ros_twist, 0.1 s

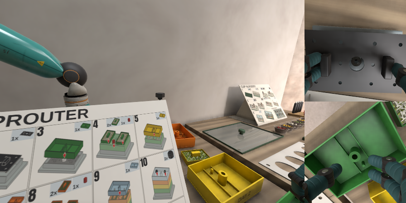R 351 -308 92, 1 0 -100, 14 99 0, 37, tips 0 -28 146, 12 26 147, -12 26 147. L 516 262 97, 11 6 -99, 51 -86 0, 98, tips 0 60 146, 12 -55 147, -12 -55 147. Base. Camera 201 4 314, 98 5 -20, 5 -100 0

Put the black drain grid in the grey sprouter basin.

right_twist: {linear: {x: 0.000, y: 0.000, z: 0.000}, angular: {x: 0.00, y: 0.00, z: 0.00}}
right_gripper: {position: 0.037}
right_thumb: {thumb_x: 0.000, thumb_y: 0.000, thumb_z: 0.000}
right_index: {index_x: 0.000, index_y: 0.000, index_z: 0.000}
right_middle: {middle_x: 0.000, middle_y: 0.000, middle_z: 0.000}
left_twist: {linear: {x: -0.030, y: -0.018, z: -0.020}, angular: {x: 0.09, y: -0.09, z: -0.09}}
left_gripper: {position: 0.083}
left_thumb: {thumb_x: 0.000, thumb_y: 0.000, thumb_z: 0.000}
left_index: {index_x: 0.000, index_y: 0.000, index_z: 0.000}
left_middle: {middle_x: 0.000, middle_y: 0.000, middle_z: 0.000}
cmd_vel: {linear: {x: 0.000, y: 0.000}, angular: {z: 0.00}}
